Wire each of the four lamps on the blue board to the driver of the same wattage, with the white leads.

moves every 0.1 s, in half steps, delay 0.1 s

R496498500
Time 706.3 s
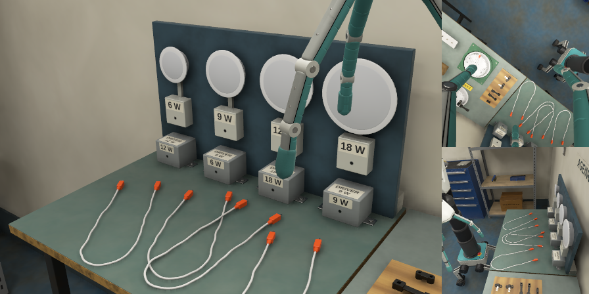C525 R532550357500600500413500550175t500404700i583548700m417548700e488487277

B504504500
B512514500
R495496504 B521524500
B525529500
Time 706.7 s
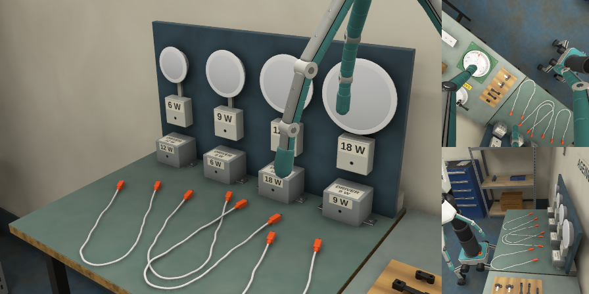C525 R531551362499600500413499550175t500404700i583548700m417548700e486487283

B521525500
B512513500
hold
hold
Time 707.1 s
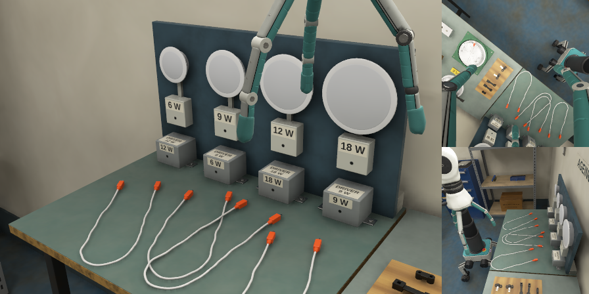C525 R524549374501600499413501549175t500404700i583548700m417548700e483487292

hold
hold
hold
hold
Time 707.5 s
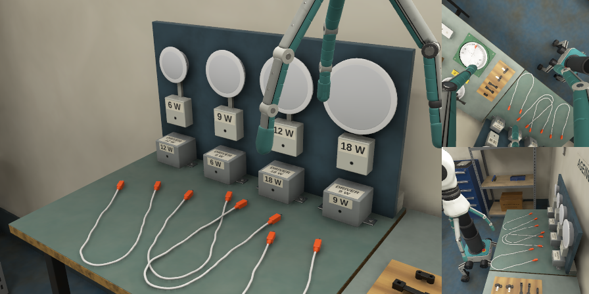C525 R529551371499600500413499550175t500404700i583548700m417548700e484487291

hold
hold
hold
hold
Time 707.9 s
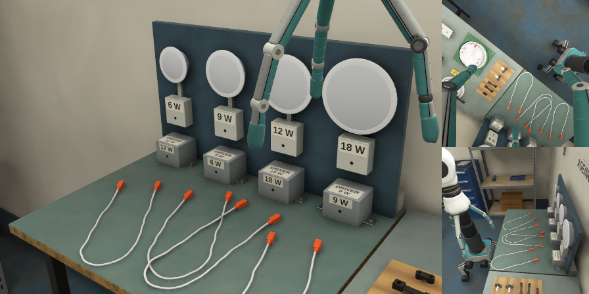C525 R527550372500600500413500550175t500404700i583548700m417548700e483487292

hold
R497498501
R492506514502500501500
R482520543505502503500
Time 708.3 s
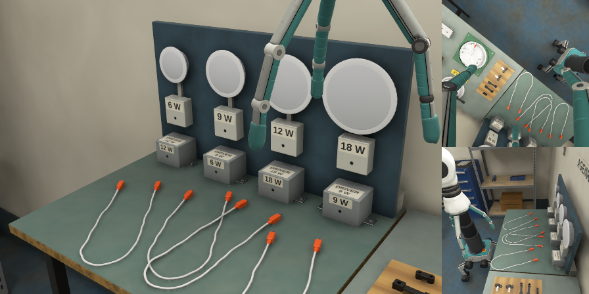C525 R527551373500600500413500550175t500404700i583548700m417548700e484487292

R468540583510502506500e532526537
R448558625515502511500e545538554
R426570660518502513500e557544577
R400574685518504517500e564542597
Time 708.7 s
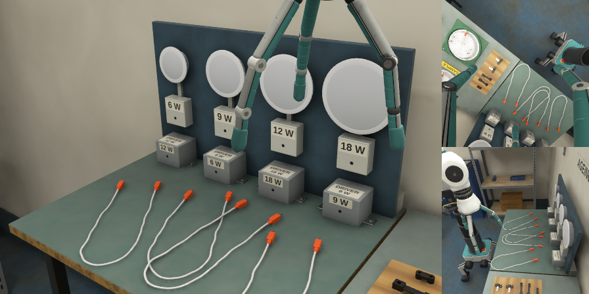C525 R520559390495600507414492550175t500404700i583548700m417548700e490492300

R373574699518504520500
R353566699517504522500
R338558688516502521500
R335548666513502521500
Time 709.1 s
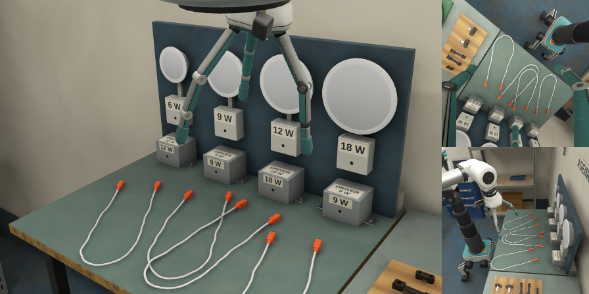C525 R499571422484598515417478551175t500404700i583548700m417548700e501500320

R340538636510502519500e533514611
R358530605506502517500e525482597
R387518576504502514500e517468575
R422512547
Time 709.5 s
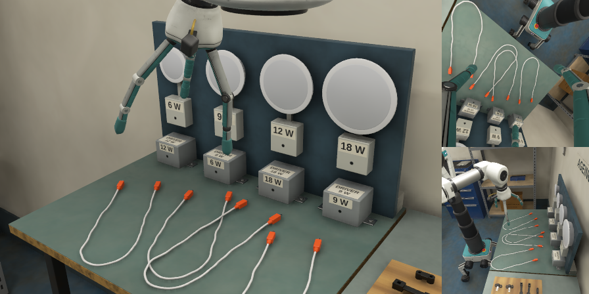C525 R475576442475595519420469551175t500404700i583548700m417548700e505500338

R455506522501500505500
hold
hold
hold
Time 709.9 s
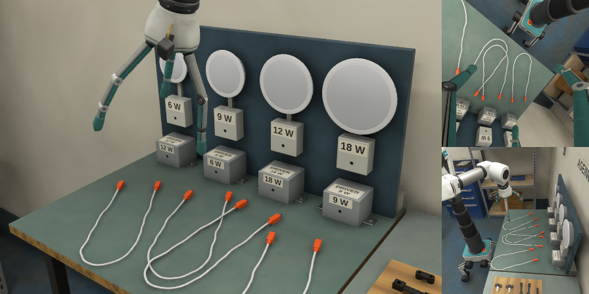C525 R469577445473594520420466550175t500404700i583548700m417548700e506499342

hold
hold
hold
R496496500
R494494499
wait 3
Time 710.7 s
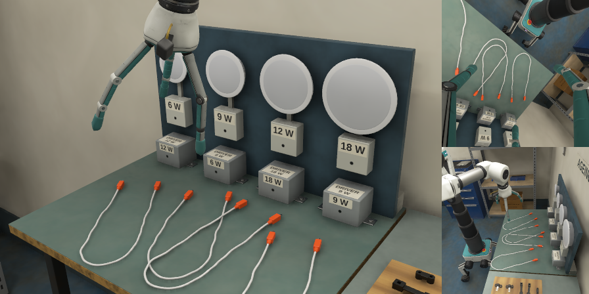C525 R469577445473594520420466550175t500404700i583548700m417548700e506499341

R497500501
R501508510499498497500t500506500i495497500m505497500
R507520520498496496500t500512500i490494500m510494500
R516538540498492492500t500512500i490494500m510494500
R527556557495488488500t500511500i491495500m509495500
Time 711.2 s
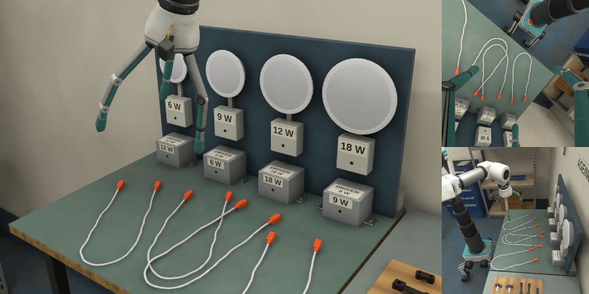C525 R470579447473595519419468549160t500414700i575543700m425543700e506500345

R534572573495484485500t500511500i490495500m510495500
R539582580491482483500t500511500i491495500m509495500e497522609
R542588587492480482500t500511500i491494500m509494500
R542588587492480482500t500511500i491494500m509494500
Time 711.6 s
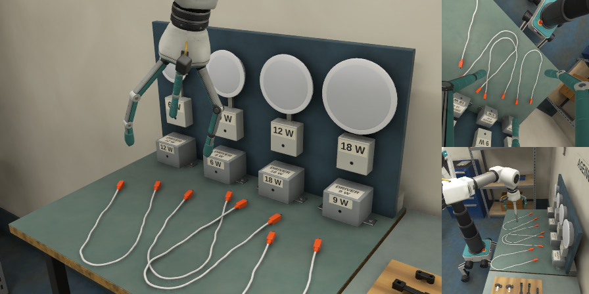C525 R476591458479597513413475543132t500429700i563536700m437536700e506504362

R542590587493480480500t500511500i490494500m510494500
R542590587493480480500t500511500i490495500m510495500
R542590587493480480500t500511500i490495500m510495500
R542588587495480481500t500511500i490494500m510494500e456538616
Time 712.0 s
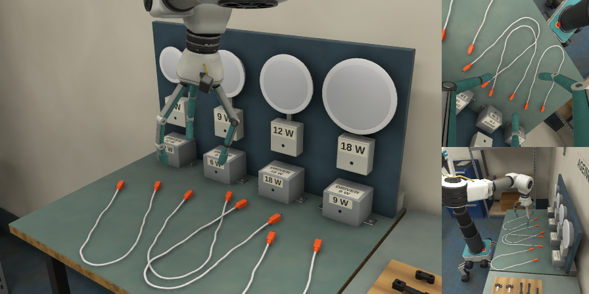C525 R483604470486599507408485535106t500442700i552530700m448530700e503508377

R542590587494482483500t500512500i490494500m510494500
R541590584494484483500t500512500i490494500m510494500
R538590578495486485500t500512500i490494500m510494500
R533586567498490487500t500512500i489494500m511494500
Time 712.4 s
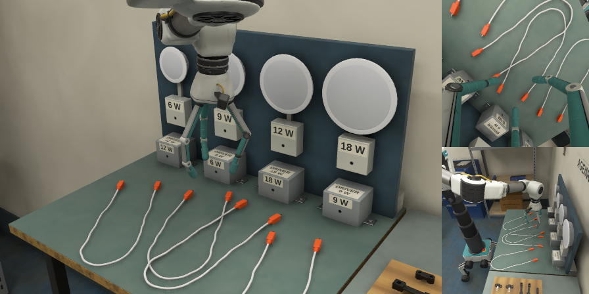C525 R492621486496600501403496524072t500459700i537521700m463521700e492517401

R526570552t500513500i489494500m511494500
R518552536t500513500i489494500m511494500
R511530518502498497500t500512500i489494500m511494500
Rt500506500i495497500m505497500
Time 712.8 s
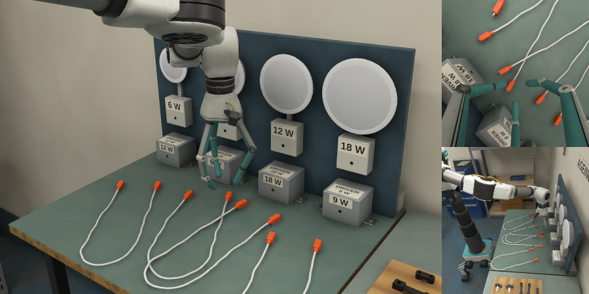C525 R496632494499600500402499521043t500475700i525515700m475515700e485523409

R499502502t500503500i495497500m505497500
Rt500504499i496497499m504497499
Rt500509497i489494496m511494496
Rt500499500i499499500m501499500
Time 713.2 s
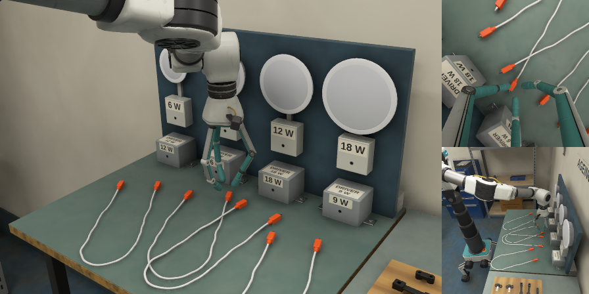C525 R497634495500600501402500520025t500482700i517510700m483510700e484525410

R497502498t500496501
R497512498500502500500
R498526496
R497536498497502501500
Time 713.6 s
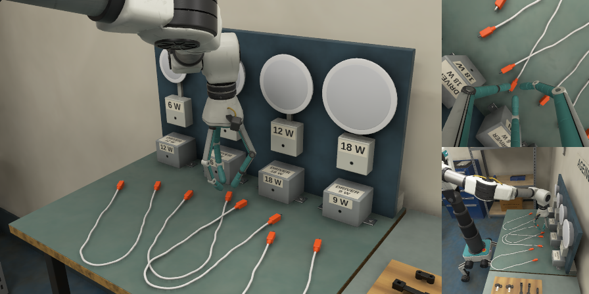C525 R497634495500600501402500520023t500482699i516509699m484509699e483525410

R497538498
R497532498
R497522498
hold
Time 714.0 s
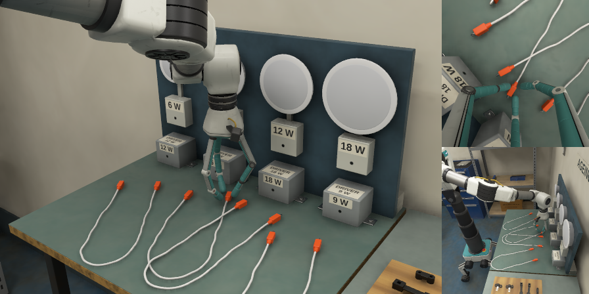C525 R497641495500600499402500521023t500482699i516509700m484509700e479530413

hold
R497498498501502498500
Rt500505500i495498500m504498500
hold
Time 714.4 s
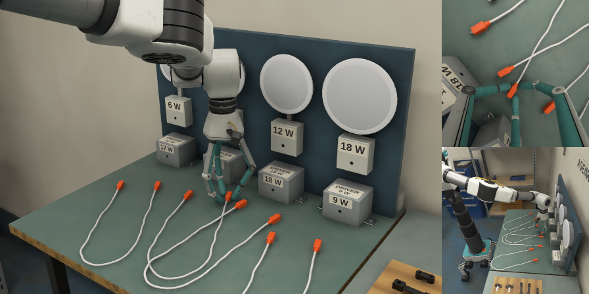C525 R497642495500600500402500521023t500482699i516509700m484509699e479530413

R499498497500500500500t500505500i495498500m504498500
Rt500499500i496497500m500499500
Rt500499500i496497500
R497500498t500504499i497498499m504497499
